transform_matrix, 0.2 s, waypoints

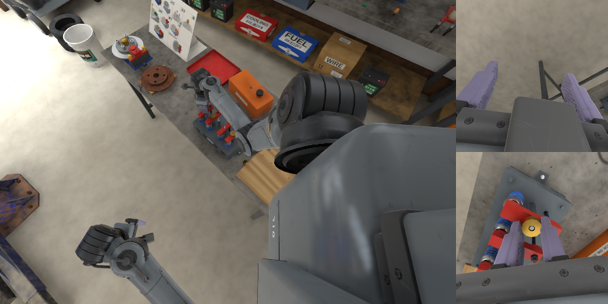R 330 -630 170, 1 -1 -100, -3 -100 1, 27. L 463 -8 302, 0 0 -100, 0 -100 0, 94. Base. Head -85 68. Camera 165 -57 1020, 3 -37 -93, -100 -9 0
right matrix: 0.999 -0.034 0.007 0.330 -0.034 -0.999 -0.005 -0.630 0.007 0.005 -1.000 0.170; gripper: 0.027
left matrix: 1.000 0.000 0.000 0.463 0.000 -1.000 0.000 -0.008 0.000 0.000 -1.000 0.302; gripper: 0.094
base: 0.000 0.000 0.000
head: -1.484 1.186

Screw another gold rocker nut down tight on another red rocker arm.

right matrix: 1.000 -0.026 0.005 0.330 -0.026 -1.000 -0.005 -0.629 0.006 0.005 -1.000 0.170; gripper: 0.042
